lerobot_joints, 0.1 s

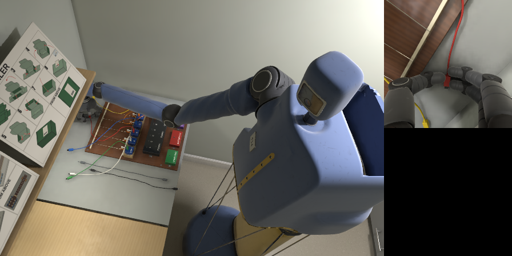R joints 35 16 21 52 -24 -89 -21, 883 -587 2, 0 0 -100, 94 33 0, 5, tips 0 -17 158, 15 8 160, -15 13 160. Torso joints 933. Base. Camera 511 478 1557, -13 -54 -83, -99 5 12
{"j1.pos": 34.5, "j2.pos": 15.6, "j3.pos": 20.7, "j4.pos": 51.9, "j5.pos": -24.0, "j6.pos": -89.3, "j7.pos": -20.9, "grip.pos": 3, "thumb_x.pos": 0.0, "thumb_y.pos": -16.7, "thumb_z.pos": 158.1, "index_x.pos": 15.2, "index_y.pos": 8.4, "index_z.pos": 159.6, "middle_x.pos": -15.2, "middle_y.pos": 13.4, "middle_z.pos": 159.6, "t1.pos": 932.7, "forward.pos": 0.0, "left.pos": 0.0, "turn_left.pos": 0.0}

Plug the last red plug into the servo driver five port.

{"j1.pos": 34.6, "j2.pos": 15.6, "j3.pos": 20.8, "j4.pos": 52.0, "j5.pos": -24.0, "j6.pos": -89.5, "j7.pos": -20.9, "grip.pos": 0, "thumb_x.pos": 0.0, "thumb_y.pos": -12.6, "thumb_z.pos": 156.4, "index_x.pos": 15.2, "index_y.pos": 6.1, "index_z.pos": 158.2, "middle_x.pos": -15.2, "middle_y.pos": 10.2, "middle_z.pos": 158.7, "t1.pos": 932.6, "forward.pos": 0.0, "left.pos": 0.1, "turn_left.pos": 0.0}
